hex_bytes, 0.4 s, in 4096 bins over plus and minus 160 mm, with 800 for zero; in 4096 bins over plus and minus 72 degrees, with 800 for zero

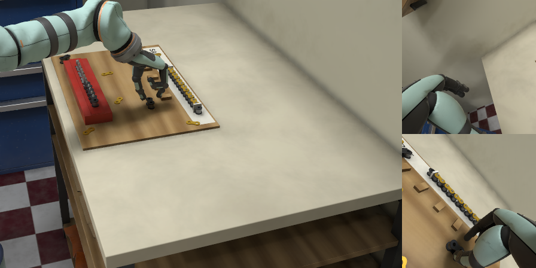R -85 560 1036, 0 100 0, 93 0 35, 11, tips 13 23 105, 13 57 105, 5 37 62. L -416 251 1427, 0 100 0, -73 0 -69, 81, tips 13 10 103, 18 -89 104, 3 -90 105. Camera 1426, 2 54 84, 100 -4 0

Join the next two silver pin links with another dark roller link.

8107FC858803801815DE07FC8157FA7FC7E97FC8008008007FD8037FF800800800000800800800800800800800800800
